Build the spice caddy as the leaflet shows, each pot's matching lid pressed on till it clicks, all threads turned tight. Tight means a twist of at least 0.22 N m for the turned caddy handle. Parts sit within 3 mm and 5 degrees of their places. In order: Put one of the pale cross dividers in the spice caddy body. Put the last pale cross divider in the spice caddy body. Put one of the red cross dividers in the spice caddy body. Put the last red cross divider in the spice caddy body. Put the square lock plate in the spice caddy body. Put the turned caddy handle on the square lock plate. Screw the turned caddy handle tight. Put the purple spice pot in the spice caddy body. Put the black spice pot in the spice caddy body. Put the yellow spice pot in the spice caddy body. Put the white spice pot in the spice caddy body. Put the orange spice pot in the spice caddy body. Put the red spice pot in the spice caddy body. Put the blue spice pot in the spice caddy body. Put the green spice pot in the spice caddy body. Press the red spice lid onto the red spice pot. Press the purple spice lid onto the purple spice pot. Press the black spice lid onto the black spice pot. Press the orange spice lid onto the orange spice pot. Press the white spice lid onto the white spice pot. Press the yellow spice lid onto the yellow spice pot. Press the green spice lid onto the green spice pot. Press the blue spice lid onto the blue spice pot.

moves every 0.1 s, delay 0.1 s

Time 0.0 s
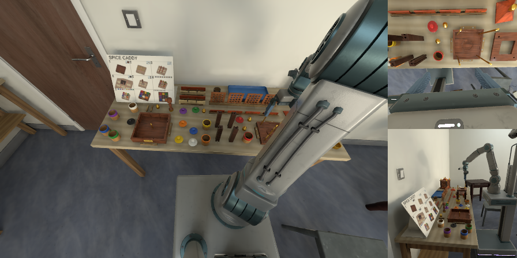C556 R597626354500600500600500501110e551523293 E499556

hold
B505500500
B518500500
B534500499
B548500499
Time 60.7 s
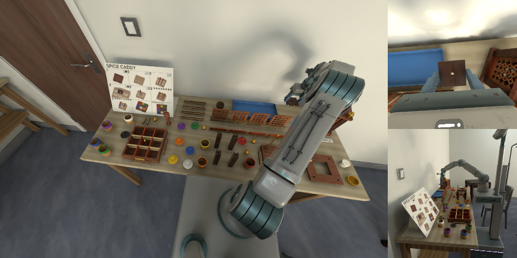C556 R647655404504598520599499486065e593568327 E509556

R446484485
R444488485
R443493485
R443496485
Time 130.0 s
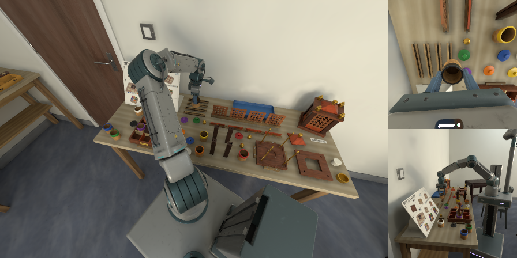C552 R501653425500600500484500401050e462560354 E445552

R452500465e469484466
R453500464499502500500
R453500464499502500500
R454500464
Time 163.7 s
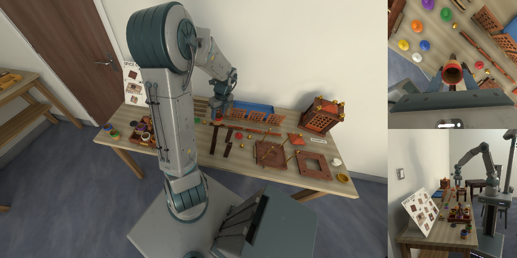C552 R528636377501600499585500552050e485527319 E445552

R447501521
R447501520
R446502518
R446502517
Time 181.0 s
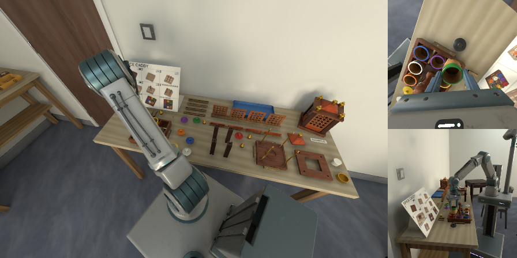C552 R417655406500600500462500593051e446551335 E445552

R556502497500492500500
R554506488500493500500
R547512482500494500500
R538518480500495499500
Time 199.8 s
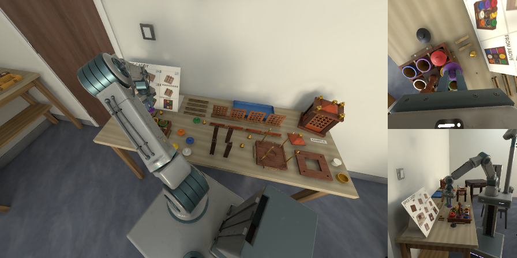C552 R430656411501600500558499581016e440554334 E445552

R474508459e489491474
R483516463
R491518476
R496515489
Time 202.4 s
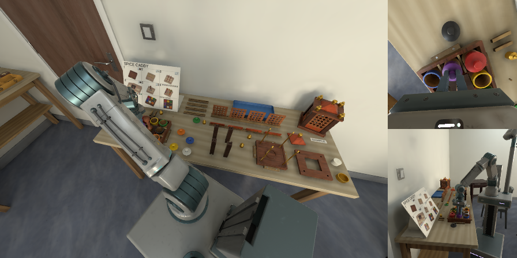C552 R417671392501600500558499581016e432556327 E445552

hold
R500496500
hold
hold
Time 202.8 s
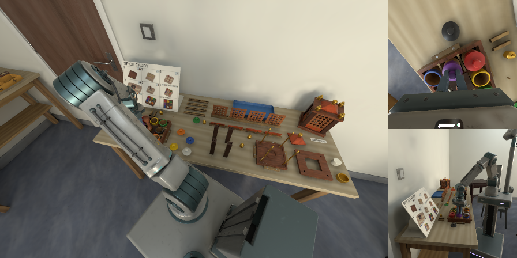C552 R417669392502600500558499581016e433555326 E445552

hold
R500505500
R500508500
R500507499499500500500
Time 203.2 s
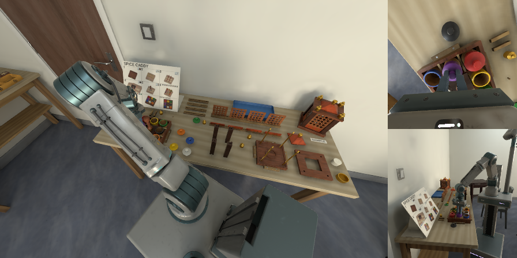C552 R417671392502600500558499581016e433555326 E445552

R500502499499500500514
hold
hold
hold
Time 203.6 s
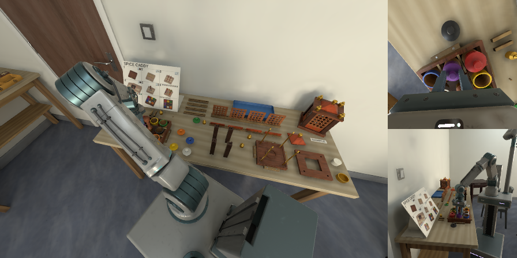C552 R417671392502600499558499581030e432556327 E445552

R500500500
R500496500
R499489501
R495478503e501493492
R490471507e500494492
R479478516e495505500
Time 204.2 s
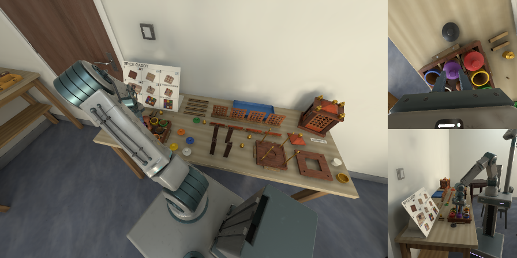C552 R416667392502600499558500581030e433554325 E445552

R469490525501500501500e490518511
R465508529
R467520527500500501506
R475529520
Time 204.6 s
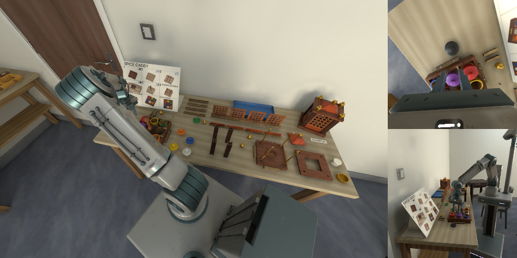C552 R405662401501600500558499581030e429560328 E445552

R483532513
R492526506
R497517502501500501500
R500508501
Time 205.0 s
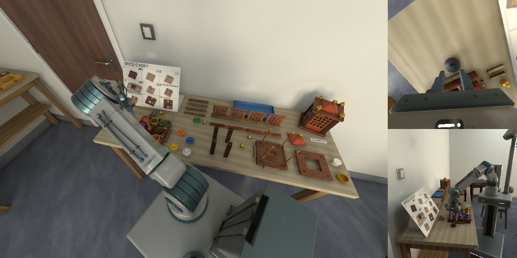C552 R398674407501600499558500581036e425573335 E445552

hold
hold
hold
R500509500
R500518500
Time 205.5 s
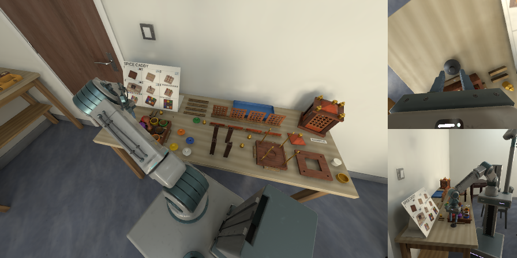C552 R397676408500600500558500581036e425574336 E445552

R500521500
R500515499
R500508499
R500504500500500500464
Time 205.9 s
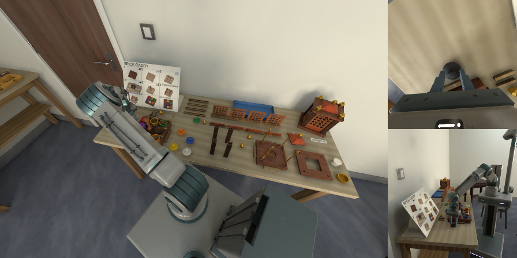C552 R397683408500600500558500581036e424578337 E445552

hold
R500501500
hold
hold
hold
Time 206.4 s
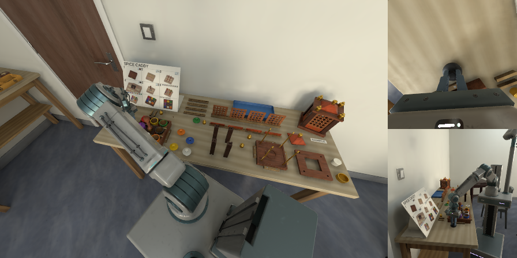C552 R397684408500600500558499581016e424578338 E445552

hold
R500494500
R500485500
R502470500e503484491
R505457499
R511449498
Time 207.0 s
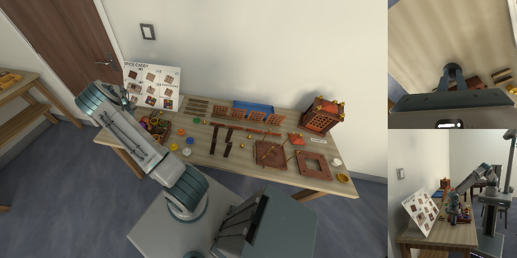C552 R398678408500600500558500581016e425575336 E445552

R519447498
R527450497
R532454495
R537458493
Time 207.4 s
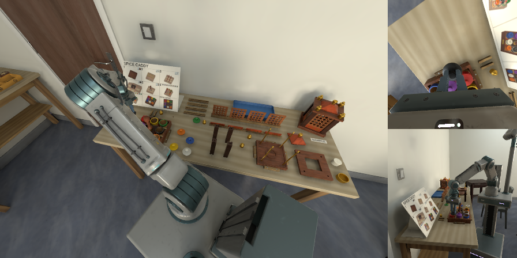C552 R405657407500600501558500581016e431561331 E445552

R541461492e522468484
R545465490
R546470487
R547476482
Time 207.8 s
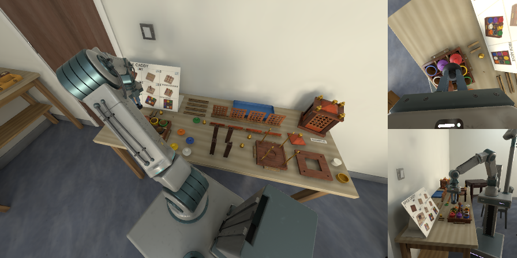C552 R421640403500600500558500581016e441547324 E445552

R547484476
R541501470
R534519468
R523537473e502497495
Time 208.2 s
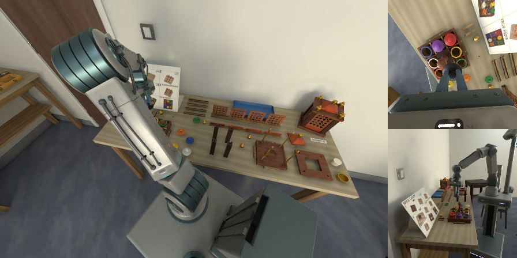C552 R440634394500600500558500581016e453535316 E445552

R513548481
R506552489
R503548494
R502536497
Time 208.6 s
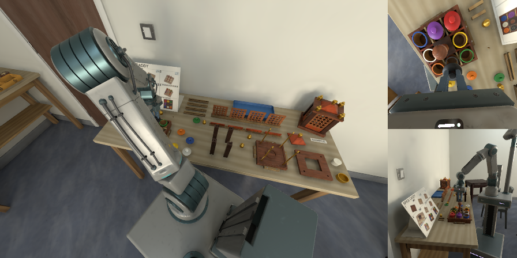C552 R447652385500600500558500581016e452537318 E445552

R501523499
R500510500
hold
hold
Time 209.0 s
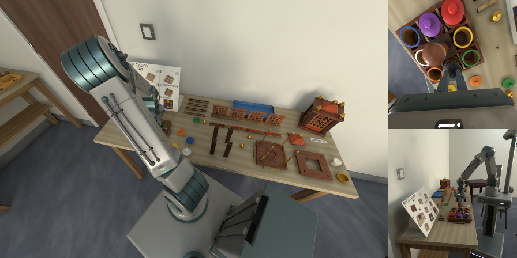C552 R447663384500600500558500581016e449541323 E445552

R500507500
R500514500
R500516500
R500513500
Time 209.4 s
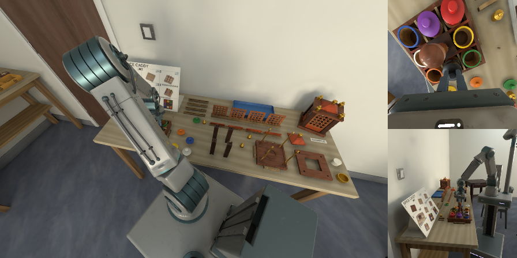C552 R447666384500600500558500581016e448542325 E445552

R500510500
R500508500
R500508500
R500510500
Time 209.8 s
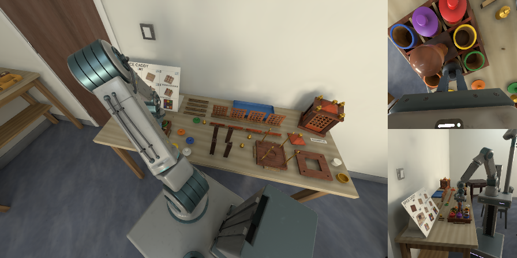C552 R447670384500600500558500581016e447544327 E445552

R500514500
R500516500
R501515500
hold
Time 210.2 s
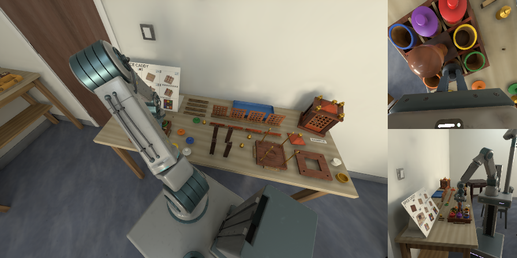C552 R447671385500600500558500581017e447545329 E445552

hold
hold
R500509500
R500503500
R500498500
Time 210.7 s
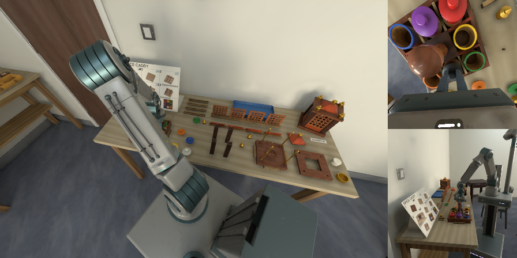C552 R447671385500600500558500581017e447545329 E445552

R500494500
R501493500
hold
hold
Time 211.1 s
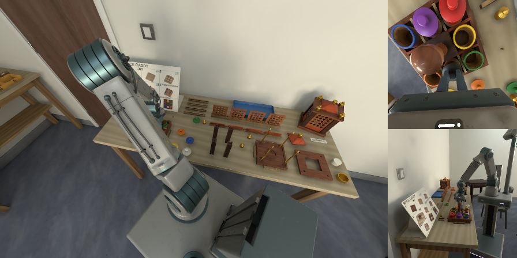C552 R447669384500600500558500581017e448544327 E445552

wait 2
R499504500e495503500
R499507500
R499506500
R500502500500500500514
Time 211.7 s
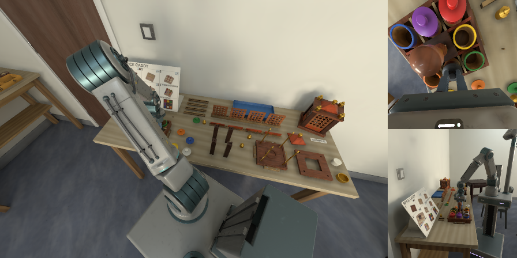C552 R447671384500600500558500581017e447545327 E445552

hold
hold
hold
R500499500
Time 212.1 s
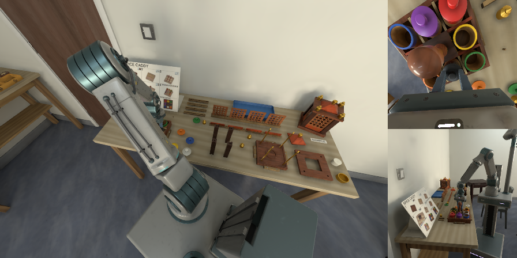C552 R447671384500600500558500581031e446545327 E445552

R500494500
R502485500500501500500
R507472501500505500500
R516465502500510500500
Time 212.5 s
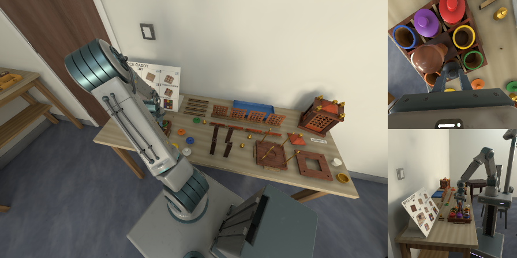C552 R448667384500600500559500581031e447543326 E445552

R532475505500518500500
R546494507500526500500
R551512508500529500500
R549524508500528500506
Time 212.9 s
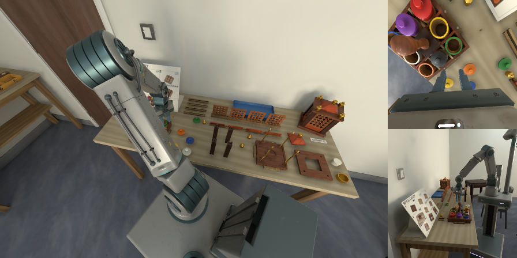C552 R462660386500600500580500560031e453539323 E445552

R542531506500525500500
R534533505500520499500e501520531
R521527503500512499500e499518523
R510519501500506500500e500512515
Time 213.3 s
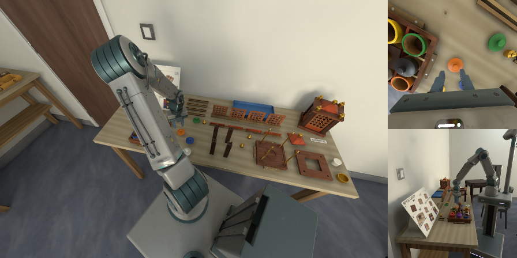C552 R478672388501600500595499532037e455545335 E445552

R503510500
hold
hold
hold
hold
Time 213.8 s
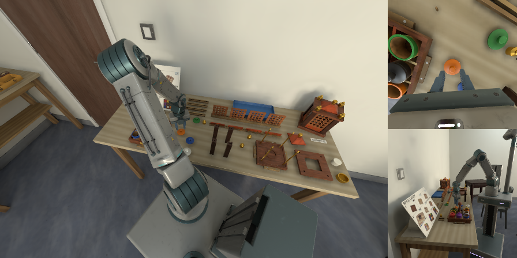C552 R479676389500600500596500529037e455548339 E445552

R500509500
R500518500
R500520501
R500514501
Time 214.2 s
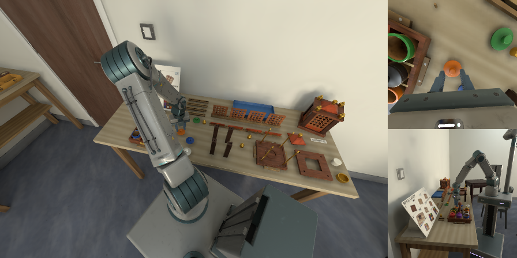C552 R479680389500600500596500529037e455550341 E445552

R500508500
R500503500500500500464
R500502500
hold
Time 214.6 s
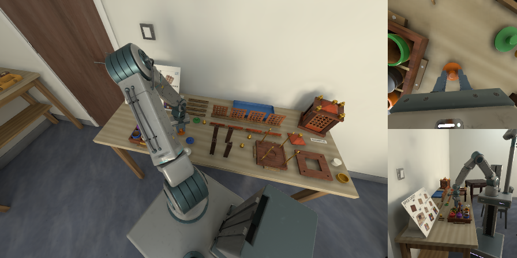C552 R479683389500600500596500529017e456552344 E445552

hold
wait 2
R500495500
R499488499
R498475495
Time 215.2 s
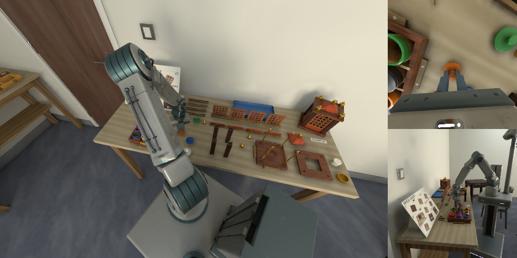C552 R479682389500600500596500529016e456552344 E445552

R495464490500502500500
R488461480500504500500
R481465472500505500500
R472476467500507500500e488480456
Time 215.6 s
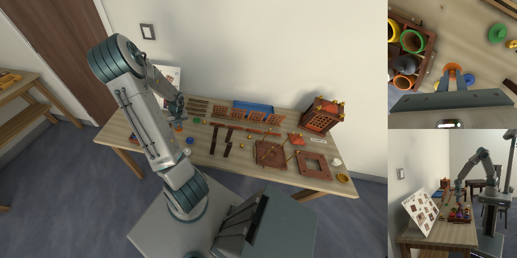C552 R476668383500600500597500525016e455543333 E445552

R464486467500509500500
R456494472499509500500
R453498479499509500500
R453500488500509500500
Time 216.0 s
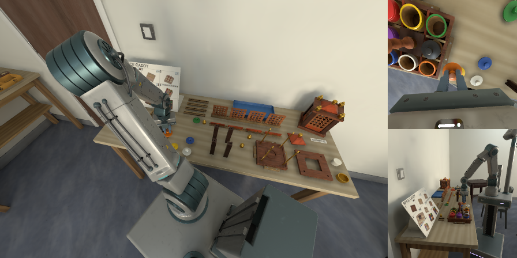C552 R460663371500600500599500513016e450537316 E445552

R456501495500508500500
R468500499500505500500
R480500501500503500500
R491500501
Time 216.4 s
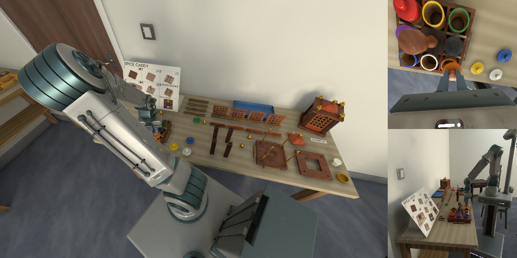C552 R445663369501600500600499504016e442539309 E445552

hold
R500500501500500501500
hold
hold
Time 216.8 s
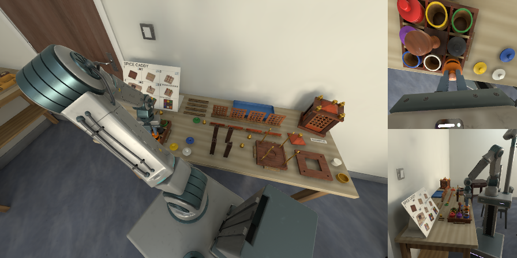C552 R443663369500600500600500503016e440540309 E445552

R500507500
R500515500499500500500
R500517501
R500513501
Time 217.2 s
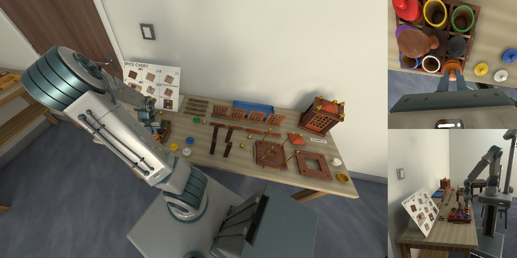C552 R443667369500600499600500503016e440541311 E445552

R500509500
R500507500
R500508500
R501511500
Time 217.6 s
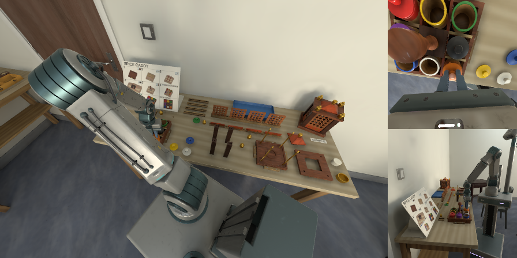C552 R443670369500600499600500503016e438543314 E445552

R501515500e492509506
R501516500500500499500e491510506
hold
hold
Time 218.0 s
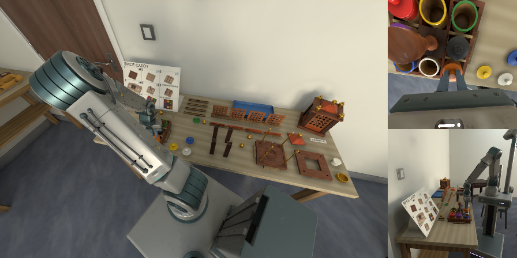C551 R443671370500600500600500503016e437545315 E445552

R500515500
R500514500
R500509500
R500503500
R500498500
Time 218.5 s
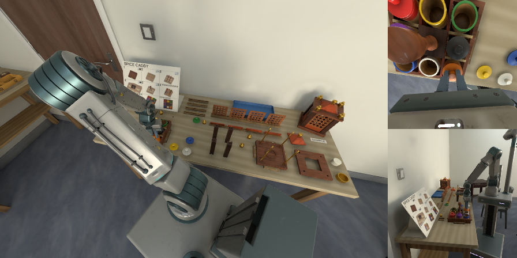C552 R443671370500600500600500503016e437544314 E445552

R500494500
R501493500
hold
hold
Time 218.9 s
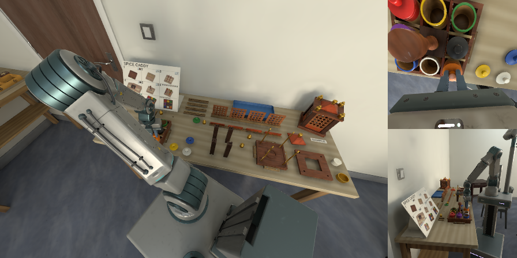C552 R443669369500600500600500503016e438543313 E445552

hold
R500504500
R500508500499500500500
hold
R500502500500500500514
